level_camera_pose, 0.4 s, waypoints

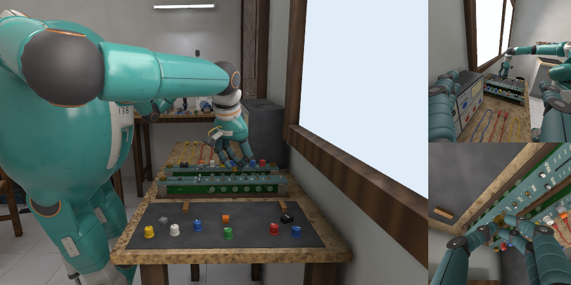R 54 221 637, 15 93 35, -75 -12 66, 4, tips 0 -12 145, 12 15 147, -12 4 145. L -48 -26 1102, 28 7 -96, -96 -4 -28, 126, tips 0 75 145, 12 -74 147, -12 -74 147. Base. Camera 314, 0 25 97, 100 2 0
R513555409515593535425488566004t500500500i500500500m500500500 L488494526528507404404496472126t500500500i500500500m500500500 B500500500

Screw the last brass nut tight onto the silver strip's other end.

R537555415527588538447481583000t500503499i500494498m500499500 L488493525
